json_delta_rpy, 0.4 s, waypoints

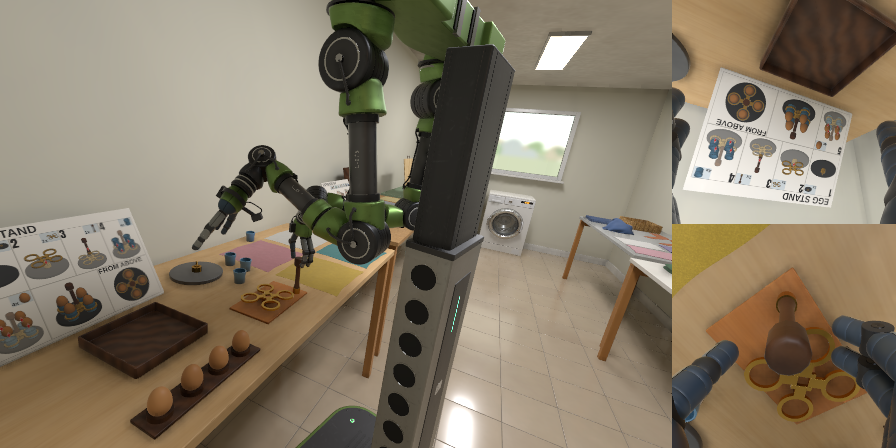R 356 52 959, 0 0 -100, -97 25 0, 64, tips 0 -41 146, 12 41 147, -12 41 147. L 367 382 1098, 40 30 -87, -60 80 0, 126, tips 0 75 145, 12 -74 147, -12 -74 147. Base. Camera -369 815 1381, 58 -77 -26, -77 -63 11

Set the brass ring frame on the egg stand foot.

{"right": {"position": {"x": 0.6, "y": -0.5, "z": -8.4}, "rotation": {"roll": 0.5, "pitch": -0.1, "yaw": -0.5}, "grip": 0.44, "thumb": {"thumb_x": 0.0, "thumb_y": 3.4, "thumb_z": -0.1}, "index": {"index_x": 0.0, "index_y": -3.8, "index_z": -0.1}, "middle": {"middle_x": 0.0, "middle_y": -3.8, "middle_z": -0.1}}, "left": {"position": {"x": 0.2, "y": 0.0, "z": -0.3}, "rotation": {"roll": -0.4, "pitch": -0.6, "yaw": 0.6}}}
